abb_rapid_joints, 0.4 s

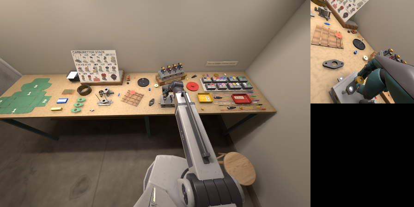R joints -25 87 64 15 -53 -23, 607 317 975, -3 1 -100, 73 69 -1, 16, tips 14 31 122, 24 62 123, 7 62 123, -8 28 67, -17 30 58. Torso joints 709. Base. Camera 21 197 1678, 54 19 -82, 34 -94 0
MoveAbsJ [-24.7,86.6,63.9,14.9,-53.1,-23.4], vmax, fine, tool0;
g_MoveTo 16.3;
Set_thumb [13.8,30.6,122.1];
Set_index [23.7,61.6,122.7];
Set_middle [6.6,62.3,123.3];
Set_ring [-7.8,27.7,67.2];
Set_little [-16.6,29.8,58.5];
Set_torso [709.0];
Set_base [0.0,0.0,0.0];

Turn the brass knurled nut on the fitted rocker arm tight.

MoveAbsJ [-34.3,86.6,64.5,-24.7,-59.1,46.4], vmax, fine, tool0;
g_MoveTo 1.2;
Set_thumb [16.5,50.6,114.7];
Set_index [22.0,52.4,120.7];
Set_middle [6.0,51.3,119.0];
Set_ring [-7.8,28.9,64.0];
Set_little [-16.5,30.8,57.7];
Set_base [0.0,-0.1,0.0];
